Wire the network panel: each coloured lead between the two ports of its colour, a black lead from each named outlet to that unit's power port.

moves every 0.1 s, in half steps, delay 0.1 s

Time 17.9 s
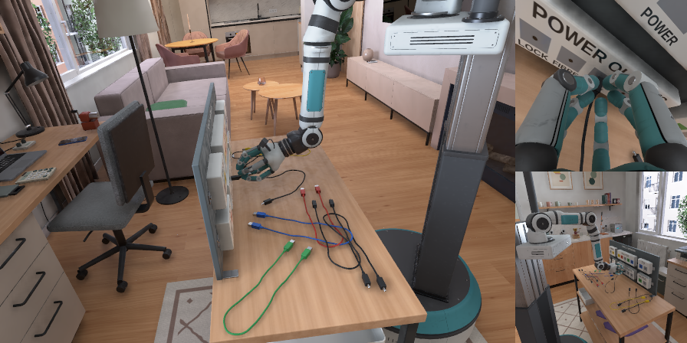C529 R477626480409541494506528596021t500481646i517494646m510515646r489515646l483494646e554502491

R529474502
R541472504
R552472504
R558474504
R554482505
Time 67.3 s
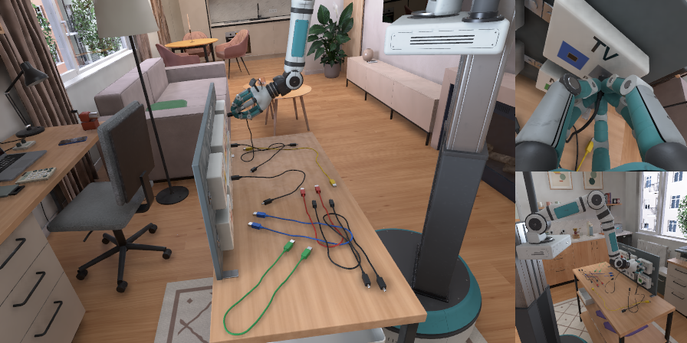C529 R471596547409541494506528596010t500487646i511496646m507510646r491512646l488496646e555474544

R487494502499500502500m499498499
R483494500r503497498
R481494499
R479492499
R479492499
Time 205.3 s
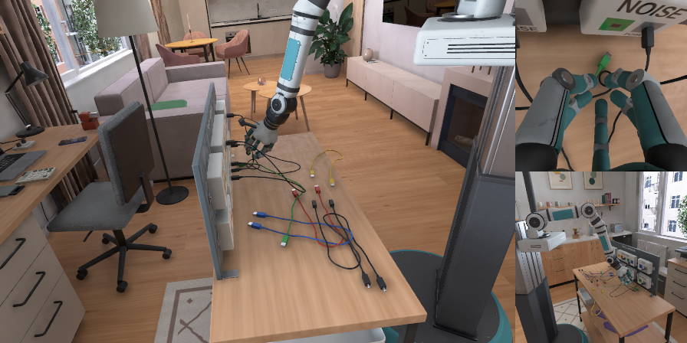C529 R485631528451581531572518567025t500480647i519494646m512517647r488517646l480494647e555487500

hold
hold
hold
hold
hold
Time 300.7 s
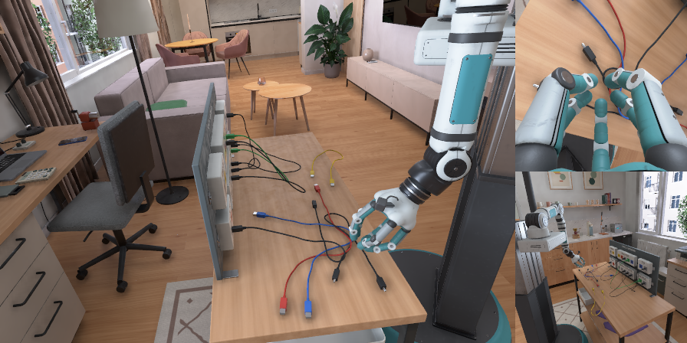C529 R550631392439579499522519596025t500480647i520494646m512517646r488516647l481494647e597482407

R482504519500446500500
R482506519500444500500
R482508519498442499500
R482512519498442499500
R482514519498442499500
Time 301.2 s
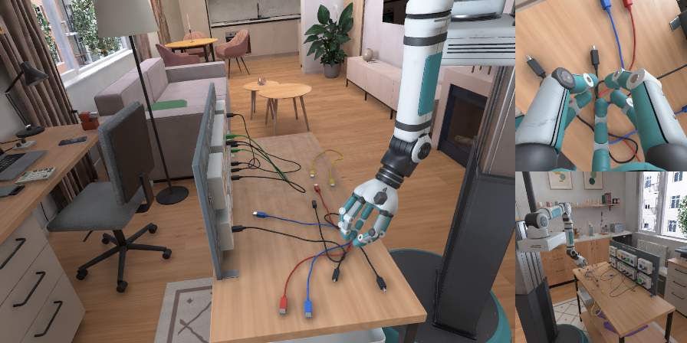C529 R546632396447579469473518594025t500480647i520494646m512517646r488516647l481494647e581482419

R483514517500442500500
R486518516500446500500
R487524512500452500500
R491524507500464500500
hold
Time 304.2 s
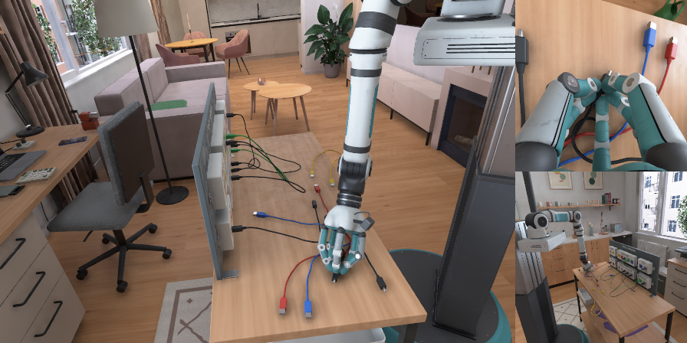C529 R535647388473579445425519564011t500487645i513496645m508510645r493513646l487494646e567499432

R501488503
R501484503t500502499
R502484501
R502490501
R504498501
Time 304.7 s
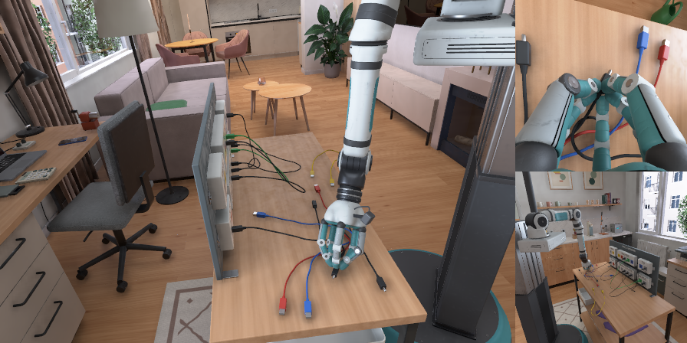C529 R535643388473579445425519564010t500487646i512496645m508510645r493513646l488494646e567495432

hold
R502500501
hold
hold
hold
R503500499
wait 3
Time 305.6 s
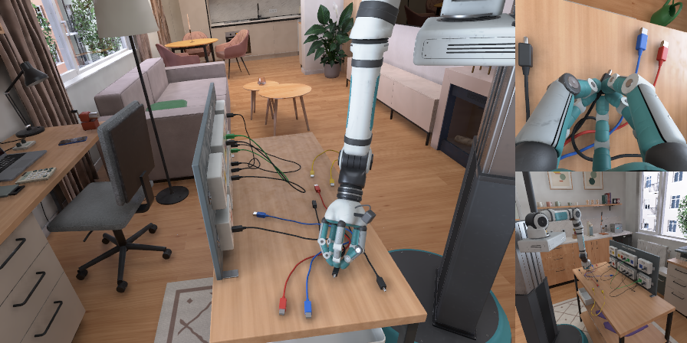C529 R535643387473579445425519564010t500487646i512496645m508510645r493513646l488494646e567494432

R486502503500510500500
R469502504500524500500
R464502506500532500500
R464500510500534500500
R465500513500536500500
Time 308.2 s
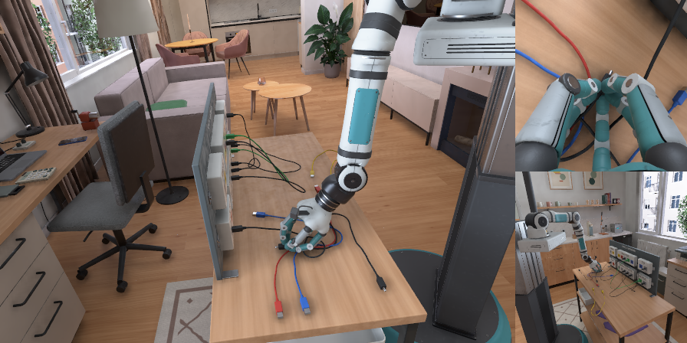C529 R509648412439579499523519596010t500487646i512496645m508510645r494512646l488494646e569501429

R496500522500504500500
R494502523500504500500
R495502519500504500500
R498502512
hold
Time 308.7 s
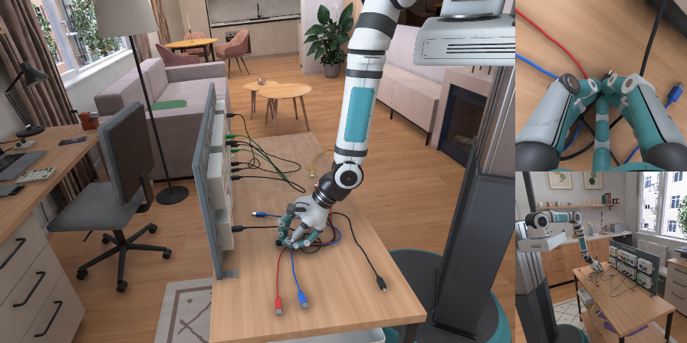C529 R507648417439579501526519595010t500487646i512496645m508510645r494512646l488494646e567500431

hold
hold
R499500502
R497500501t500499500i501500500m499500500r499498499l501502499
R497496501t500495500i505498501m502504500r496502500l496501499
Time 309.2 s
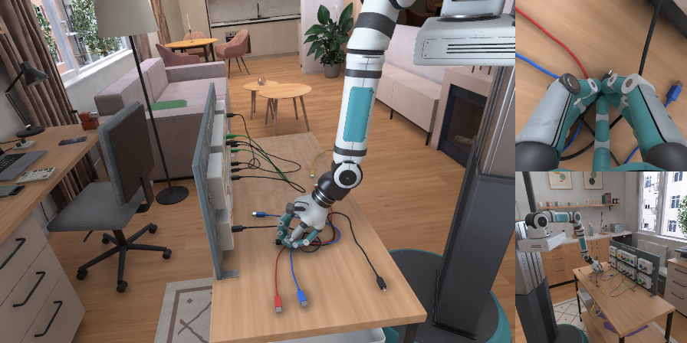C529 R507647417439579501526519595010t500487646i512496645m508510645r494512646l488494646e567500432

R499492502t500493501i507498502m504506501r495504501l493500500
R506484502t500494501i506498502m504506501r495504501l493500500
R515472499t500496501r496503501l494500501
R524456492l497500500
R533444486r499501500l499500500
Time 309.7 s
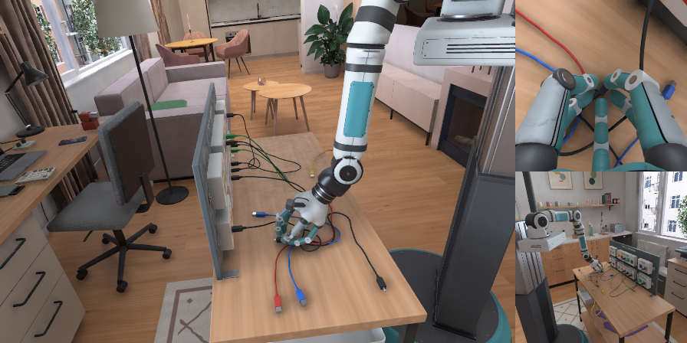C529 R508644417439579501526519595023t500480647i518494647m511516646r488516647l481494646e567496431

R547436483l501500500
R555438484
R538462490
hold
hold
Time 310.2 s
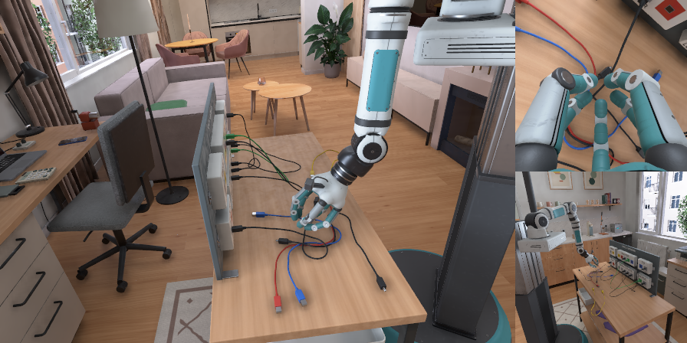C529 R518629413439579501526519595025t500479647i519494647m512516646r487517647l480494647e574481427

hold
hold
hold
R495494519t500497500i504499500m502503500r499502500l497499500
R488488538t500493500i507498500m504505500r497505500l494498500
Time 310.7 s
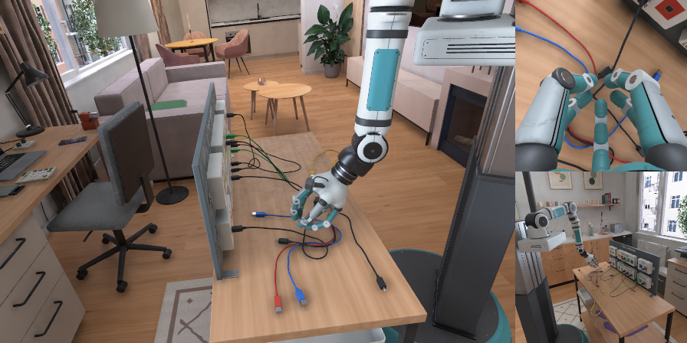C529 R518629413439579501526519595025t500479647i519494647m512516646r487517647l481494647e574481427

R484488550500502500500t500490500i510497500m506508500r495508500l491497500
R481492553t500489500i511496500m507509500r493509500l489496500
R479500552500504500500r495507500
R477506551
R477512551499504502500
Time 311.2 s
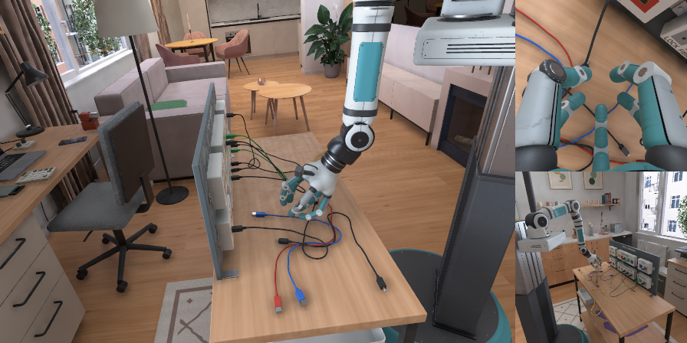C529 R514627425439579502528519594049t500467647i530490647m519526646r481526647l470490646e568478435

R476518549499504502500
R476528542500504500500
R474534535500504500500
R474540525500506500500
R475544510500506500500
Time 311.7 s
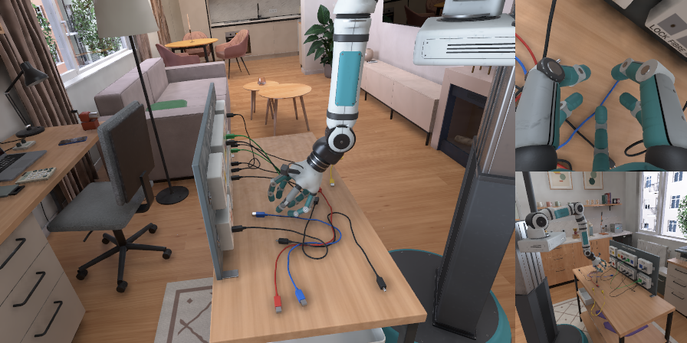C529 R506633438439579504531519593052t500466647i532489647m520527646r480528647l468490646e562484444

R481540487502506501500
R487530465501506503500
R492518450499506502500
R499508444500504500500
R503502444500502500500
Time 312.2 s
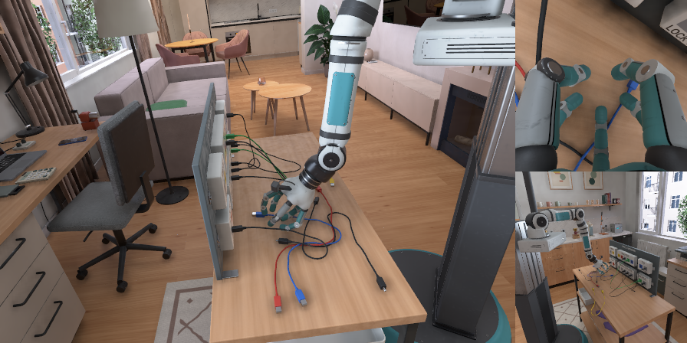C529 R501642432439579508536519591052t500466647i532489647m520527646r480528647l468489646e562495440

R505498446
R504498455
R504498465
R504500482
hold
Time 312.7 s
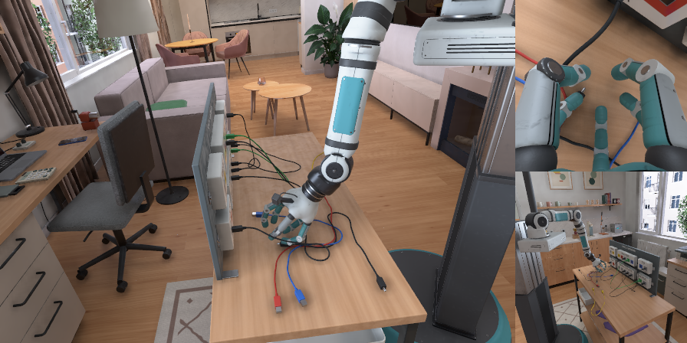C529 R501642420439579509537519591052t500466647i532489647m520527646r480528647l468490646e567497432

hold
hold
R505502493500512500500t500503500i497501500m498498500r502497500l503501500
R507504486500522500500t500504499i496501499m498498499r502497499l503501499
R507512488500516500500t500507498i491503497m495494498r505493497l508503498
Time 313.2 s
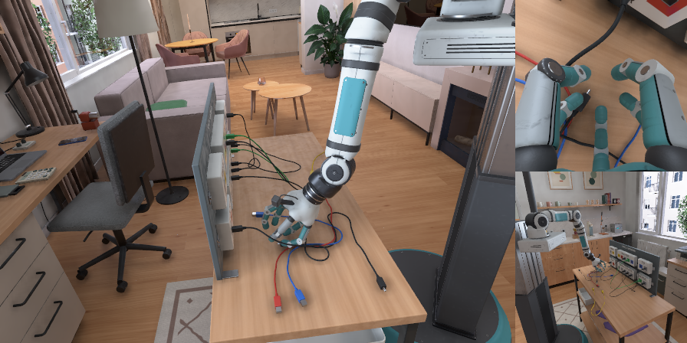C529 R502642417440579512543519588050t500467647i531490647m520527646r481527647l469490646e568497431

R506516496t500510496i487504495m492490495r508489495l512504495
R504516501
R503516503m495493497l507502497
R504514501t500503499i496501499r502497499l504501499
R504510499t500502500m499498500
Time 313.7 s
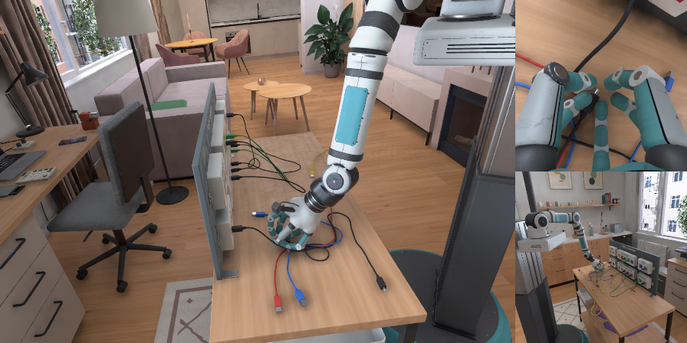C529 R502646416440579515547519586025t500478643i518494642m511516642r489516642l482493641e569502429

R506508500i498501500r500497500
R506506500t500502500i498501500m499498500r500497500l500502501
Rl500502501
Rt500502500i498501500r499496500
Rm499498500l500503501
Rt500502500i498501500r499496500l500503501
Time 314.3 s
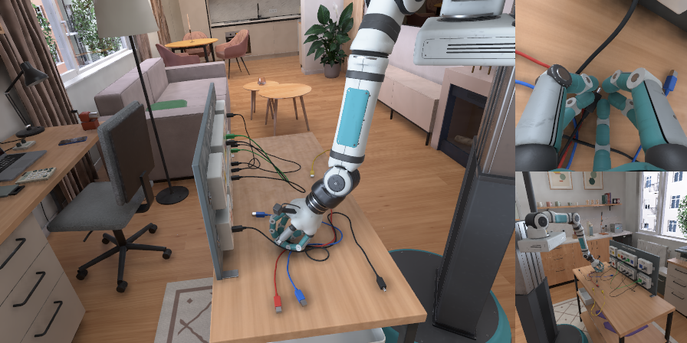C529 R503647416440579515547519586019t500481643i515495642m510514641r493515642l486492641e569503429

Rm499498500r499495499l501503500
R502500501t500502500i498501499m499498500
R501496503t500502500m499498500r499495499l501504500
R502490505i498501500m499499500r500495499
R502484507t500502500m499499499r500494498l502504499
R500478511i498500500m499499500r501494498l503504499
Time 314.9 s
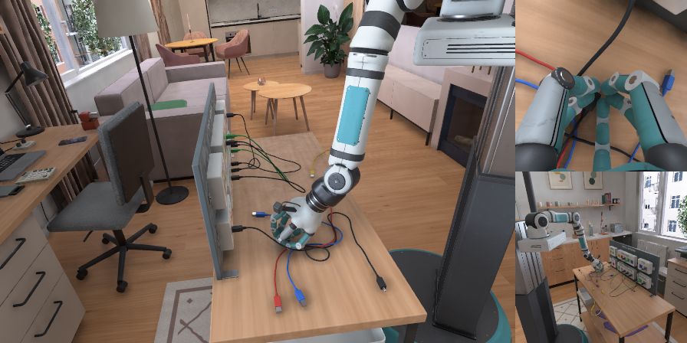C529 R503645416440579515547519586015t500484643i512496641m508511642r493515643l486492643e569501429

R500474517t500499501i501499501m501501501r499497500l500503500
R500472523t500500501i500500501m500500501r500496499l502504499
R501474526t500501500i499501500m499499500r501494498l503504498
R500484517t500503499i497501499m498497499r502493497l505505498
Rt500503499i496501498m498497499r502492497
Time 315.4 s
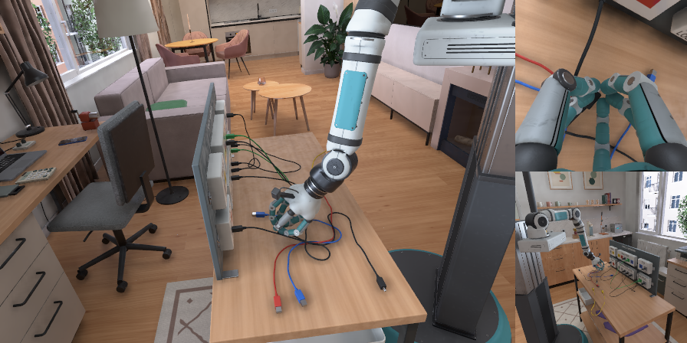C529 R503638421440579515547519586014t500485643i512496642m508511642r493514644l486492643e568494431

Rm498497499r502492497l505505498
hold
Rt500502499i497501499r502492496l505506497
Rt500503499m498498499
Rt500502499i498501499m499498499r502492496l504505497
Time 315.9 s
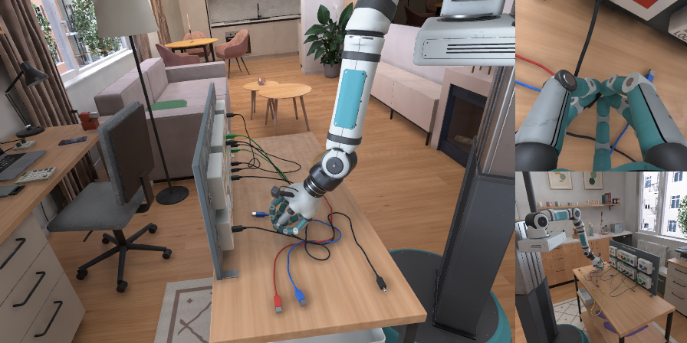C529 R503638422440579515547519586011t500487643i510496642m507509642r494514644l488492643e568493432

R506504496t500497501i503500501m502502501r498497499l499503500
R508508490t500489502i513496503m508510503r493505501l490500502
R509510488t500484503i518495504m511514504r489510502l484498503
R510510489r490510502l484498502
R511510487m505508502r494507502l490498502
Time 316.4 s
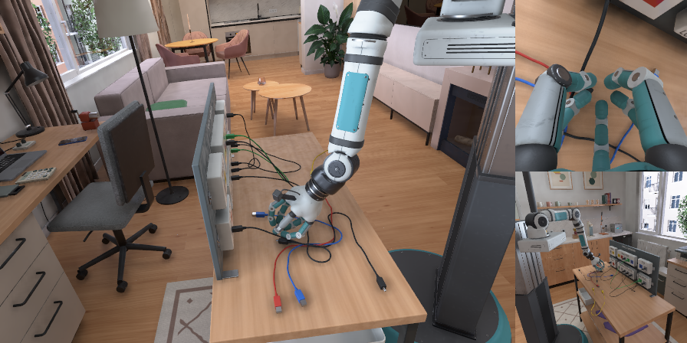C529 R504639419440579515547519586033t500474646i522493645m514519645r486520645l478492645e568494430

R510510489l496499501
hold
hold
R503500499r501499500
R506506496t500504500i497501500m498497500r503496500l504501500
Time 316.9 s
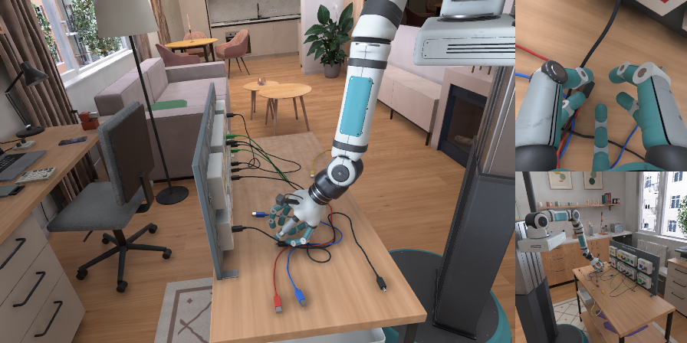C529 R505641417440579515547519586044t500470647i528491646m517524646r482524647l471490647e569496429

R510510491t500505500i496501500m498496500r503495500l505502500
R510512489t500505500r503495500l505502500
R510512489t500505500i496501500m497496500r504495500l505502500
R509510493t500505500i496501500m497496500l505502500
R506508494i496501500
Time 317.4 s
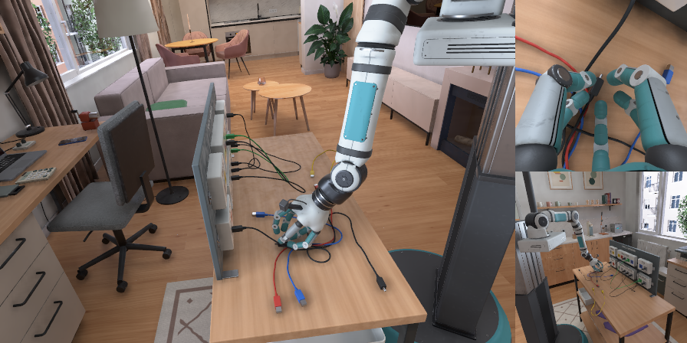C529 R507643415440579515547519586031t500477647i524492646m515520646r486518647l477492647e571498427

R505512498i498501499m499498499r502497498l503501499
R504518499t500503499i495502498m497496498r504494497l505502498
R502518501
R502514501
Rt500502499
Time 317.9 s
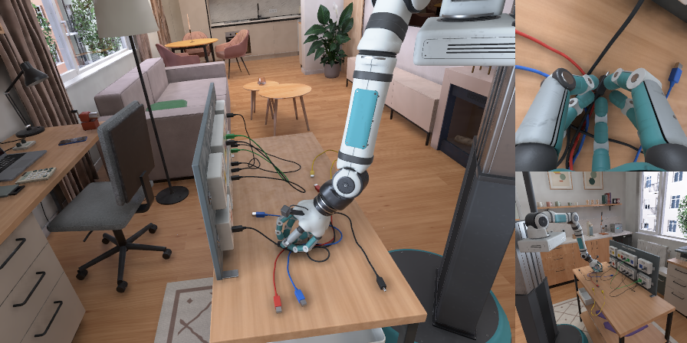C529 R507647414440579515547519586019t500482646i518494645m511515645r491513645l484495645e571502426

hold
Rt500501500
Rr500499500
Rl500501500
Ri499500500m499499500r500498500
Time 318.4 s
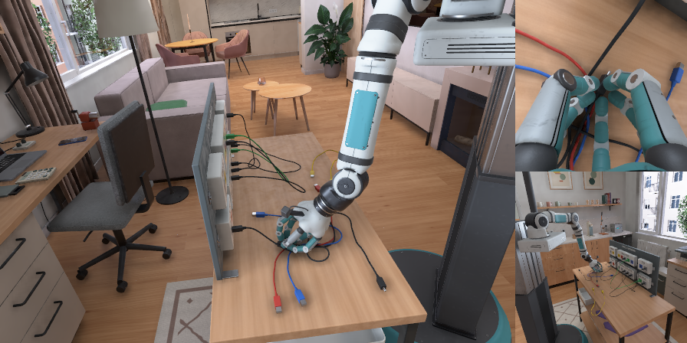C529 R508647414440579515547519586017t500483645i517495645m511514645r492512644l485494645e571503426

Rt500501500
R501498503l500501500
R501496503r500498500
R502492501i499500500m499499500l501501500
R501488503
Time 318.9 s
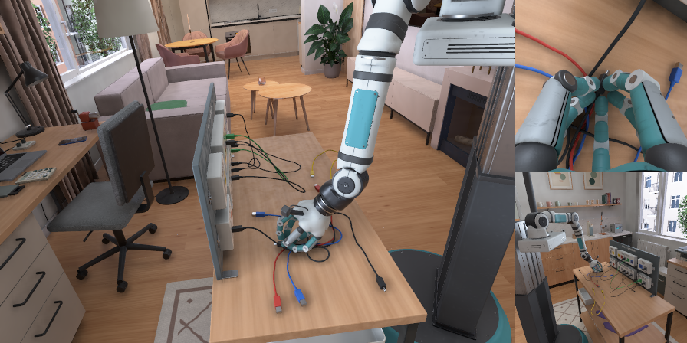C529 R508647414441579515547519586015t500484645i516495645m510513645r492512645l485494645e571502426

R501482504t500501500r501498499
R501478509
R501476515i499501500l502502499
R499474521m500499500r501498499
R499480519
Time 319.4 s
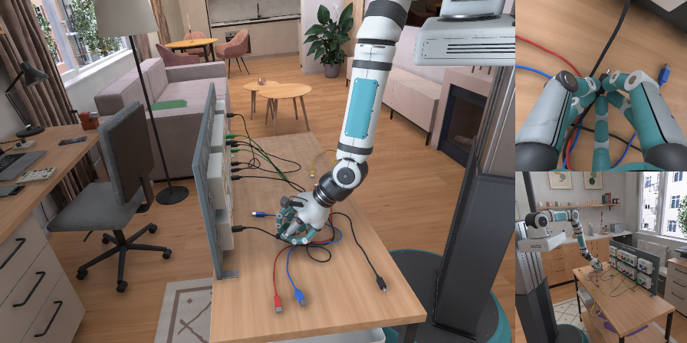C529 R507641416440579515547519586013t500485645i515495645m509513645r493511645l486494645e571497427

R501490509t500501500i499500500
R501498503m499499500
R502500501
Ri499500500r501497500l502502500
hold
Rr501497499
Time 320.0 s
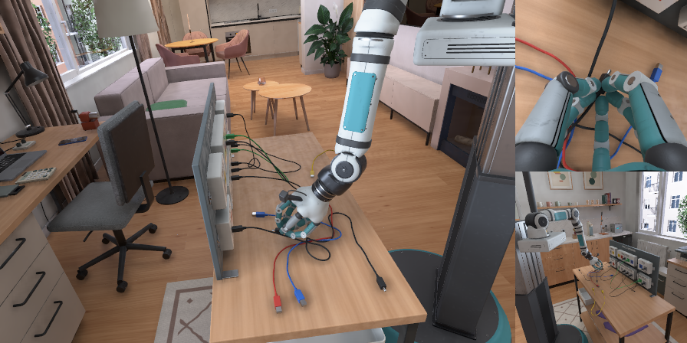C529 R507639418440579515547519586012t500486645i514495645m509511645r493511645l486494645e570494428

Rt500501500l502502499
Ri499500500m499499500
Rr501497499l502502499
Ri499501500
Rt500501500l503502499
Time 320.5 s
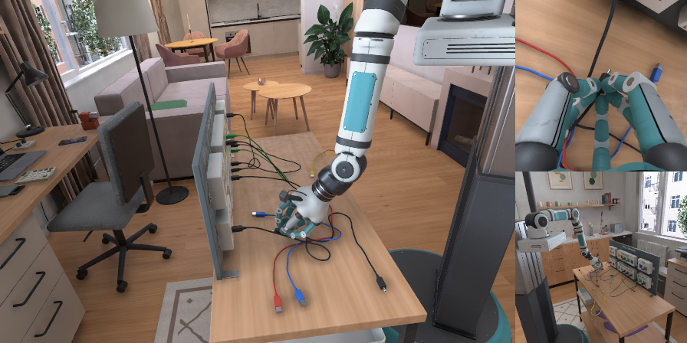C529 R507639418440579515547519586010t500486646i513495645m508511645r494511645l487494646e570494428

Rm499499499
Rt500501499r501496498
Rt500501499i499500499
R509488510500492500500
R515478516500486500500t500501500i499500500
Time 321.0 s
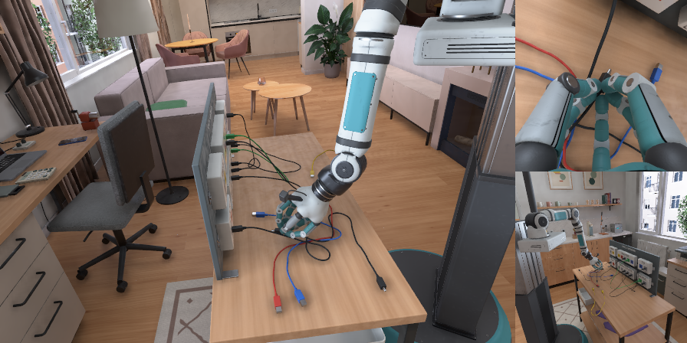C529 R507639418440579515547519586009t500487645i513496645m508510645r494510646l487494646e570494428

R512484513499490502500
Rl503503498
hold
R504498501500498500500
R512486509500488500500
